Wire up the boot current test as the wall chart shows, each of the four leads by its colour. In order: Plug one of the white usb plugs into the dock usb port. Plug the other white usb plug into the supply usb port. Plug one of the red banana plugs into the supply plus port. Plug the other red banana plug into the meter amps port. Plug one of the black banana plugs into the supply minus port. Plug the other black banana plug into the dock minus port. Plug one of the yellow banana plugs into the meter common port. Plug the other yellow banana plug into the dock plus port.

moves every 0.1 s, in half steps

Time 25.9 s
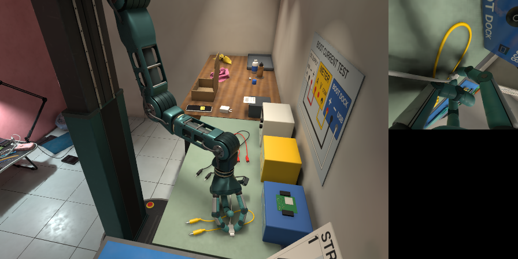C533 R526655358509574433510433427026t500529607i516509653m486508651e472588425

R500506503
R497504502501500502500m505497498
hold
R498504501
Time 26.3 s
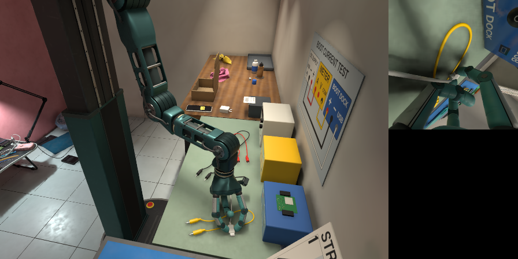C533 R526655358509574433510433427026t500529607i516509653m487508651e472588425

hold
hold
hold
R500502503
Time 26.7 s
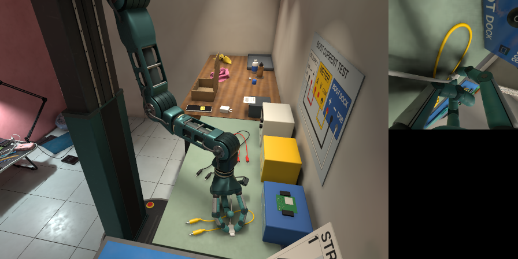C533 R526655358509574433510433427026t500529607i516509653m487508651e472588425

hold
Rm506497497
R498502501m507496497
Rm508496497
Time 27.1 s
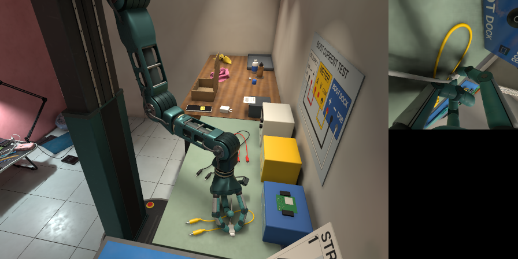C533 R526655358509574433510433427026t500529607i516509653m487508651e472588425

hold
hold
hold
Ri492495500m509495498
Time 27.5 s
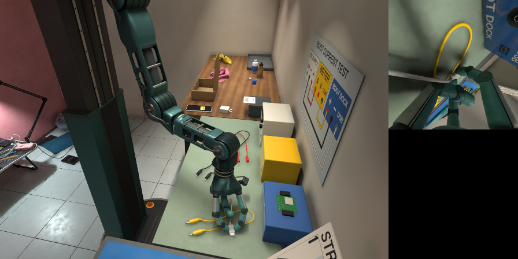C533 R526655358509574433510433427026t500529607i516510653m487507652e472588425

Ri485491492m515491491
Ri484491491
hold
hold
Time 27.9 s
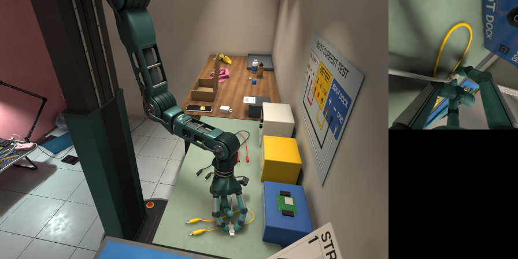C533 R526655358509574433510433427025t500529607i516509653m488507651e472588425

hold
hold
hold
hold
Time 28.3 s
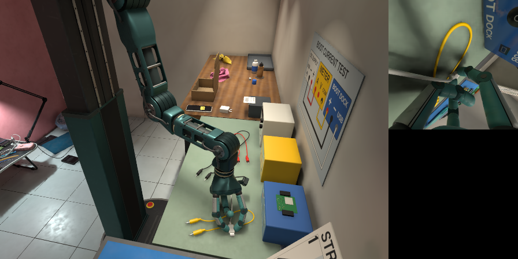C533 R526655358509574433510433427025t500529607i516509653m488507651e472588425

hold
hold
hold
hold
R500472500500494500500
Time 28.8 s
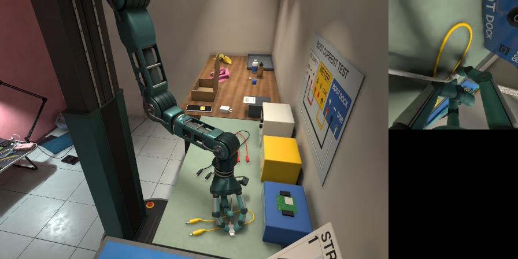C533 R526654358509574433510433427024t500529607i516509653m488507651e472588425

R502446499497486500500
R504444495492468496500
R504466492489450495500
R503480490486440495500
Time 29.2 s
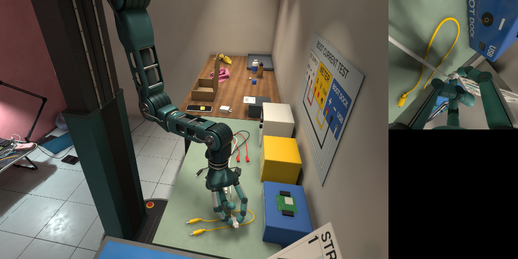C533 R527645357528570435527429435024t500529607i516509653m488507651e468590428

R505484486488436494500
R505486486491436494500
R507486485495436496500
R509486486496436498500
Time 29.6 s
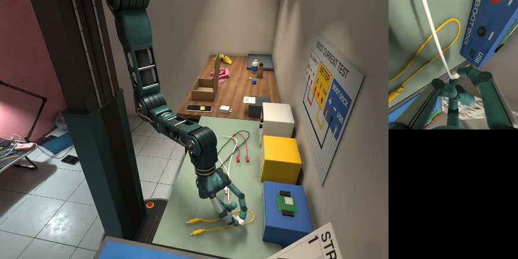C533 R529642355557565451549424457024t500529607i516509653m488507651e464590429

R508486484498436501500
R509488486500438503500
R511490485501444502500
R518498487502458503500
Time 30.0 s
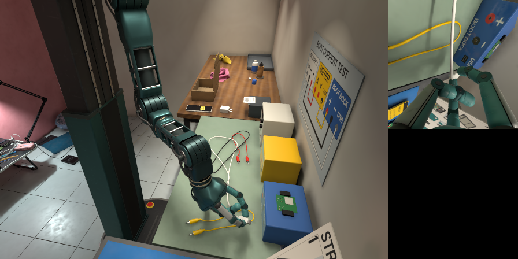C533 R531640352572566478563425481024t500529607i516509653m488507651e467588420

R525504490502472503500
R521504495500486503500
hold
hold
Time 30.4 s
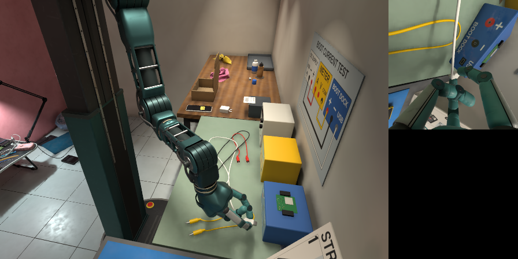C533 R534640352573567485566426486024t500529607i516509653m488507651e470586415

hold
R508514514500496500500
R518528524500494500500
R524532527500494500500
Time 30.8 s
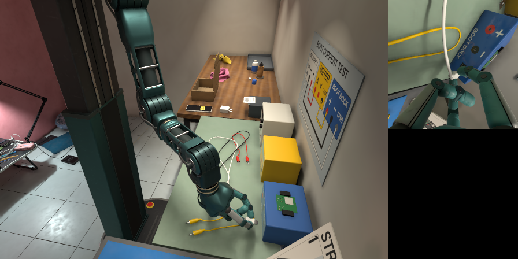C533 R537644355573567486566426488024t500529607i516509653m488507651e470586416

R526522518500494500500
R520510507
R513504501
R508500497
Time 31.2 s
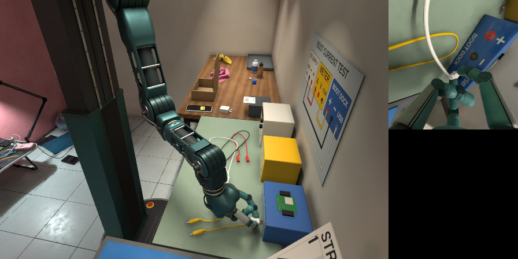C533 R540646356573567488566426489024t500529607i516509653m488507651e472586415

R506500498
R505500496
R501500494
R502500496
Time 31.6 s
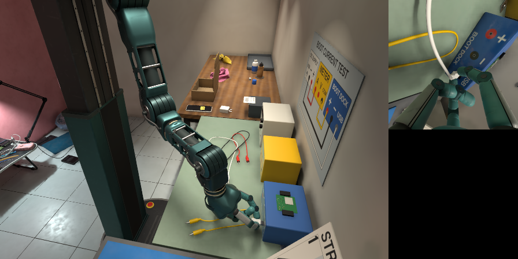C533 R541646355573567488566426490024t500529607i516509653m488507651e473586414

R504500499
R509502499
R512502499
R516500498
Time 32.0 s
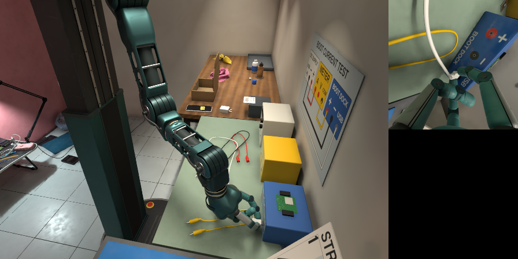C533 R542646355573567488566426489024t500529607i516509653m489507651e474585414

R518500497
R519502496
R519502496
R519502496499500498500
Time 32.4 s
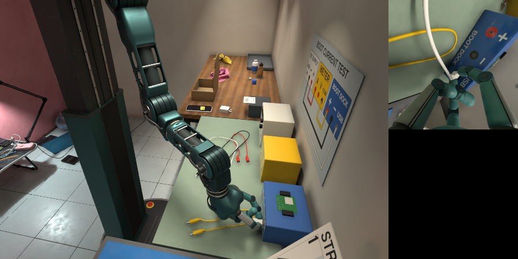C533 R543646355573567488566426489024t500529607i516510653m489506650e475585413

R520500497
R522500496
R522500496
Rm511494494
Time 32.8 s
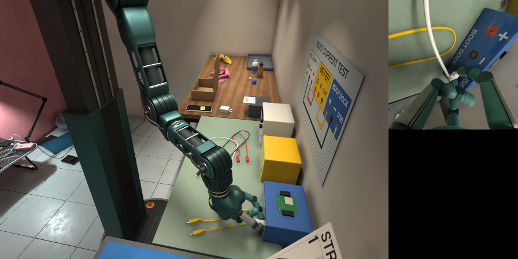C533 R544646355573567488566426489024t500529607i516509652m489507650e475585412

Ri488493495
hold
Ri489494495
hold
R509498499
R503498500
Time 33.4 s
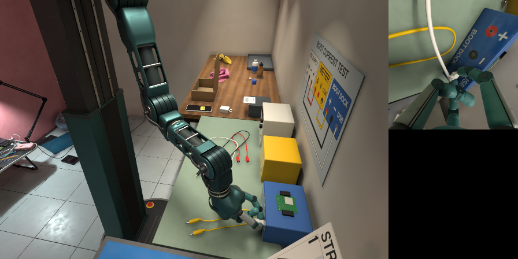C533 R544646355573567488566426490024t500529607i516509652m488507651e475585413

R498500501
R494500502
R495500504
hold
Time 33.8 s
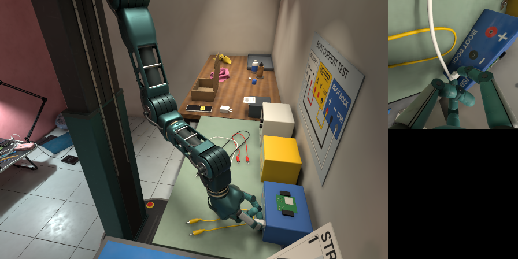C533 R543646355574567488566425490025t500529607i516509653m488507651e474585413

Rm511494494
hold
Ri506504500m494503500
Ri508505500m493504499
Ri507504499m493504499
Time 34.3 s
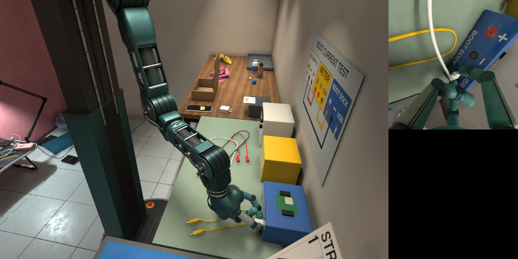C533 R543646355574567488566425490030t500529607i520511653m484509651e474585414

Ri505503500m492504499
Ri501500500m494503501
Ri499499500m497502502
Ri498499500
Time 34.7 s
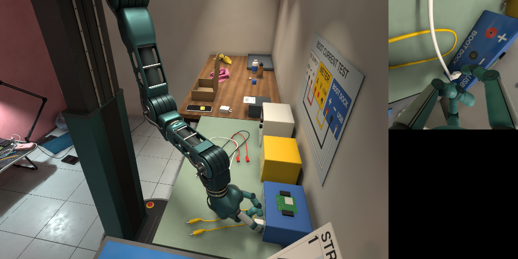C533 R543646355574567488566425490038t500529607i523513652m477513651e474585414

Rm501500501
hold
hold
R482476506500502500500
R466456515499508498500
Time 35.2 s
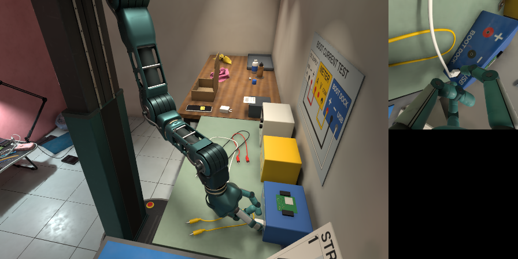C533 R541643356573567487566425489037t500529607i522513652m478513652e473586415

R465462533498524494500
R473484552496542488500
R480500564495554486500
R484506566496556488500
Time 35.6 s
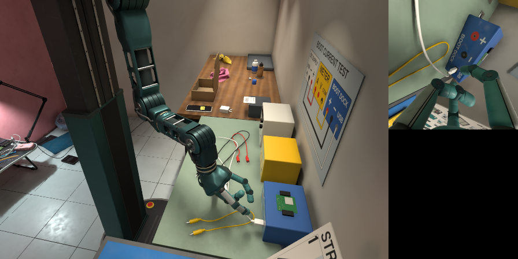C533 R535640366570561463554421473037t500529607i522513652m478513652e463590430

R487506564496558491500
R488506561497558492500
R488504561500558497500
R488504561503558500500
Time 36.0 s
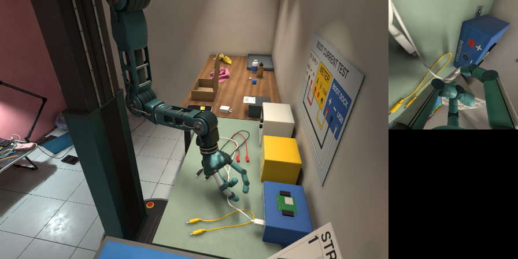C533 R533641378552558437537419455037t500529607i522513652m478513652e453591440

R489502560507558502500
R488504558511558505500
R490502557515556507500
R490502554518556507500
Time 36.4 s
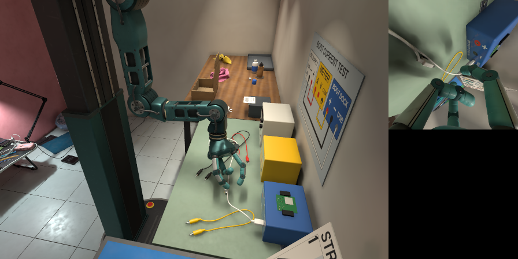C533 R530641390522564427518424438037t500529607i522513652m478513652e456591439

R492500550518552504500
R492502543520546503500
R492508533516536501500
R496510522513524501500
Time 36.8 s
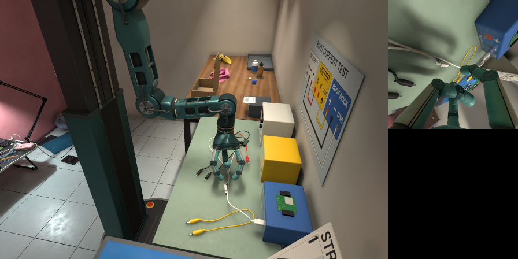C533 R528643398499573431499431427037t500529607i522513652m478513652e463591438

R498508511507512500500
R500504503
hold
R500500500500500500500
hold
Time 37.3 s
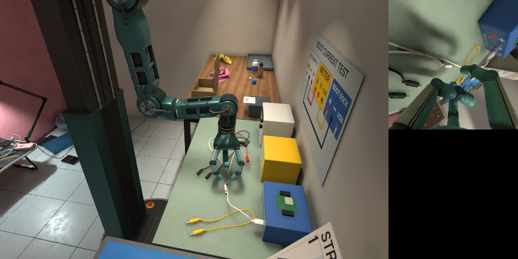C533 R527644399497574433497433426037t500529607i522513652m478513652e464591437

R500502500
R495518496510496500500
R490534493519494499500
R487540492517496500500
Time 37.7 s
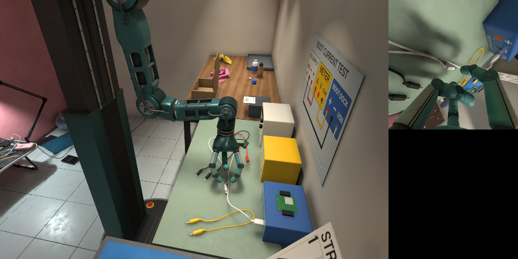C533 R527647399498578438498438422037t500529607i522513652m478513652e463591437

R492534496
R494522499503498500500
R493510500
R488502501
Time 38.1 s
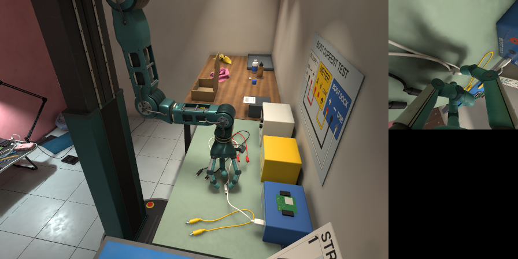C533 R525652398499581441499441419037t500529607i522513652m478513652e462591437

R483498500
R480498500
R480498500
R483500500
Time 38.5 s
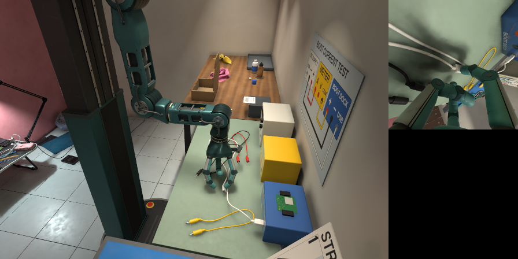C533 R521652398499581441499441419037t500529607i522513652m478513652e459591438

R483502500
R484502499
R487502499
R492504499
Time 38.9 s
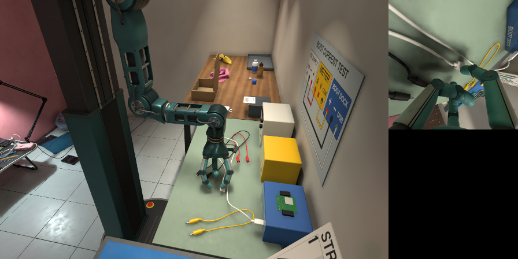C533 R518652398499581441499441419037t500529607i522513652m478513652e456591439

R494504499
hold
R498500501
R500494500
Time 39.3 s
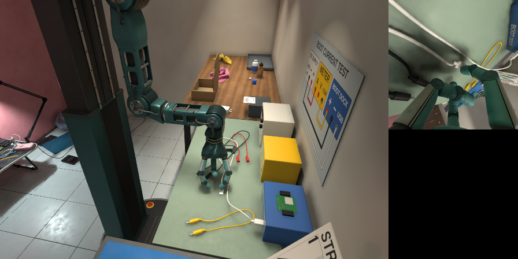C533 R517653398499581441499441419037t500529607i522513652m478513652e455591439

R503486500
R513476501
R524472500
R530478500
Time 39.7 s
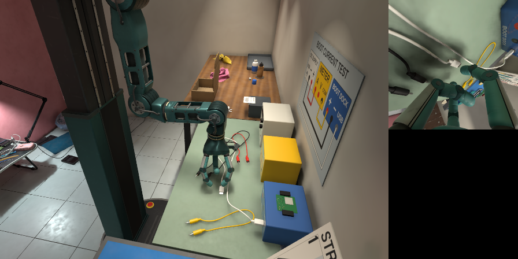C533 R520648398499581441499441419037t500529607i522513652m478513652e457591438

R526488501
R516494501
hold
hold
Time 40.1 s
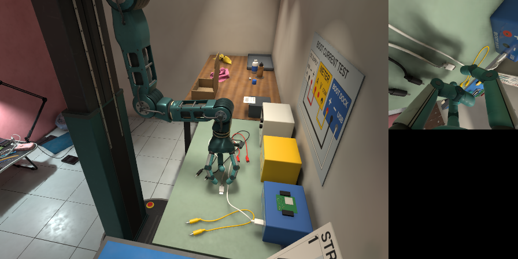C533 R523647398499581441499441419037t500529607i522513652m478513652e460591437

R500500500
Ri495497500m505497500
hold
hold
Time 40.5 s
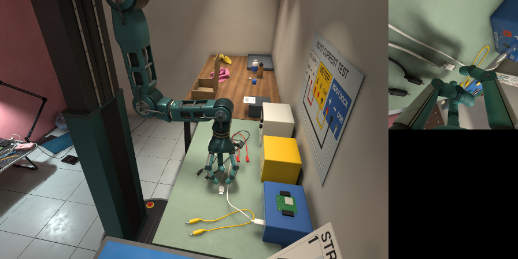C533 R523647398499581441499441419032t500529607i519511652m481511652e460591437

hold
hold
hold
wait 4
R503510500492514499500
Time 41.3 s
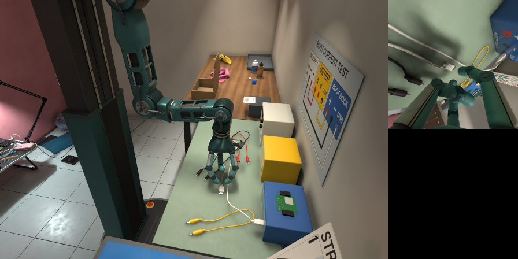C533 R523647398499581441499441419030t500529607i517510652m483510652e460591437

R504520502484524499500
R504528502484524502500
R503532500488516501500
R502526499
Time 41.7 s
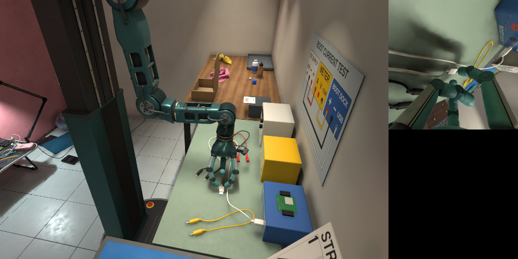C533 R524652398489574434488433427029t500529607i517510652m483510652e464591437

R500516500
R496506501
R491502501
R488500501
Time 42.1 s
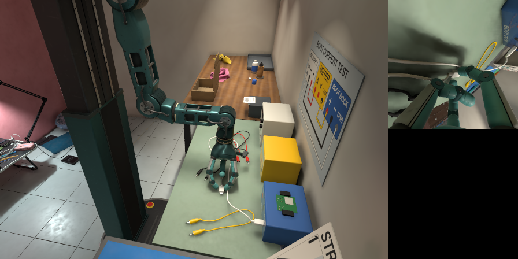C533 R523654398489574434487433427030t500529607i517510652m483510652e463591437

R488500501
R496500501
hold
hold
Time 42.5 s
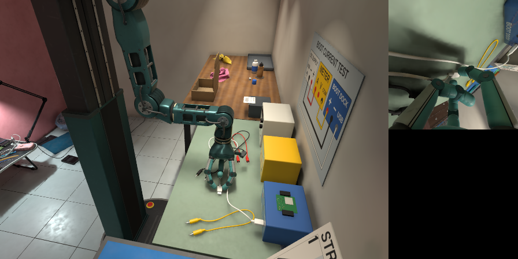C533 R522654399489574434487433427030t500529607i517510652m483510652e462591438

hold
hold
R500500500500502500500
hold
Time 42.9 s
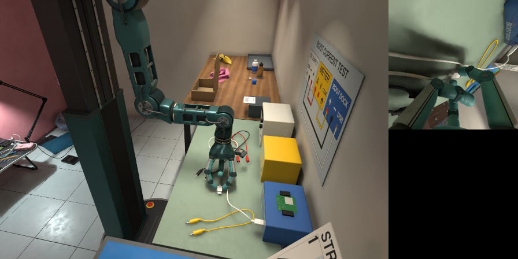C533 R522654399489574434487433427030t500529607i517510652m483510652e462591438

hold
R503502500
R504504499
R503506498501500502500
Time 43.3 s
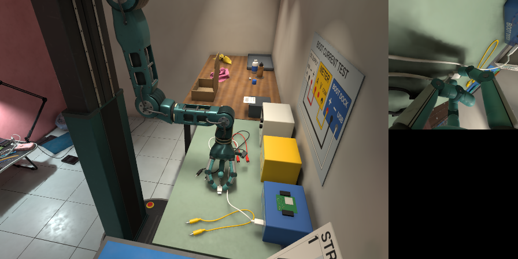C533 R522654399489574434487433427030t500529607i517510652m483510652e463591437

R502506499
R500504500
hold
hold
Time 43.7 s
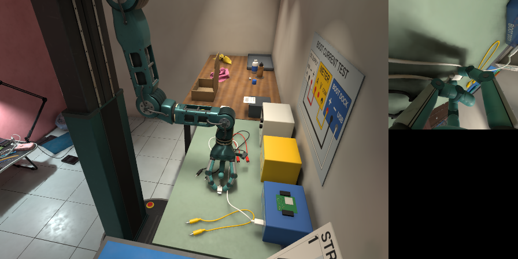C533 R522655398488574434487433427030t500529607i517510652m483510652e463591437

Ri500500501
Ri501501501m505497501
Ri499499500m511494494
Ri489494494m511494494
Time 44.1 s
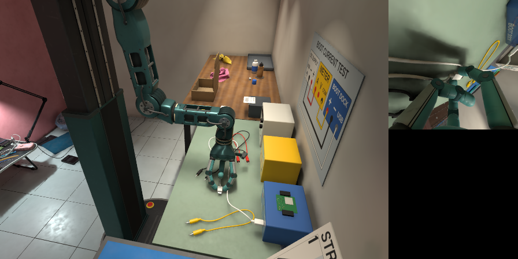C533 R522655398488574434487433427027t500529607i517510653m486508651e463591437

Ri489494494m508495497
Rm511494494
Ri489494494
Rm509495494
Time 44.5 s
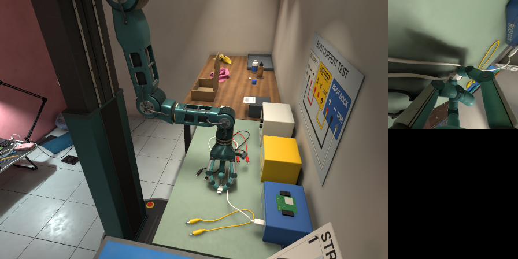C533 R522655398488574434487433427025t500529607i516509652m488507650e463591437

hold
Rm508495495
hold
hold
R500498500
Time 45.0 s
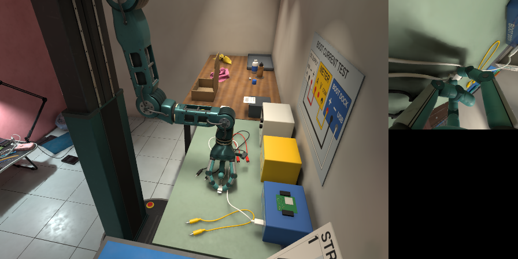C533 R522655398488574434487433427025t500529607i516509651m487507650e463591437

R500494500
R500490500
R500490500
hold
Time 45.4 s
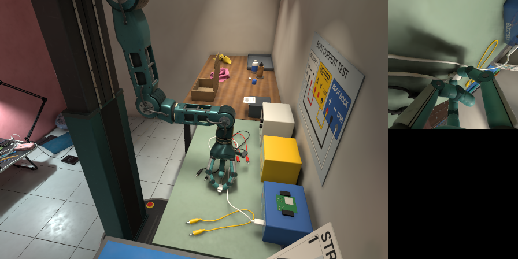C533 R522654398488575434487433427025t500529607i516509651m487507650e463591437

hold
hold
hold
R501486519497488500500
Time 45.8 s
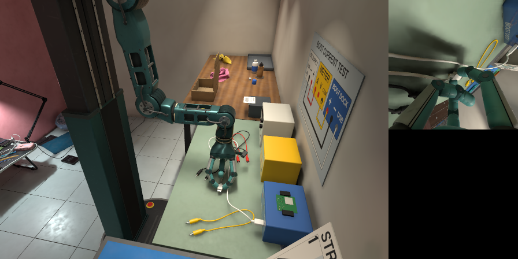C533 R522653398488574434487433427025t500529607i516509651m487507650e463591437

R502472540494474499500
R500472564490458500500
R501482579490446500500
R500490589492440499500
